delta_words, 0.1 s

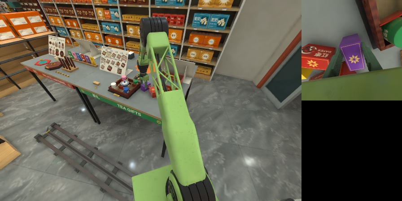R -71 695 951, 1 100 0, -72 0 69, 51. Base. Head -16 43. Camera 745, 0 69 73, 100 0 0

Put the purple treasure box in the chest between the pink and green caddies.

R up 5 tipaway 0 close 3 B500500500
